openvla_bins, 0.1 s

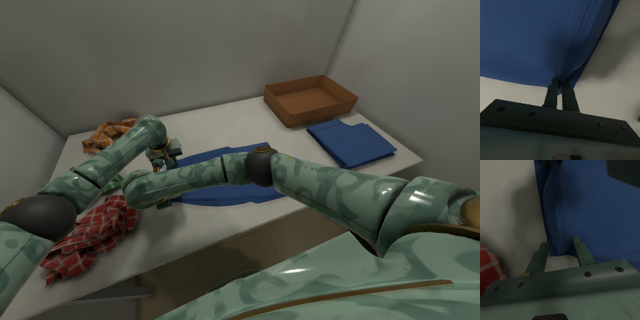R -244 129 575, -8 29 95, 94 -30 17, 48. L -275 11 655, -5 48 87, -94 27 -20, 10. Base. Head -20 52. Camera 548, 0 -62 -78

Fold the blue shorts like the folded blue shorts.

129 128 128 128 128 128 98 128 128 128 128 128 128 13 128 128 128 128 128
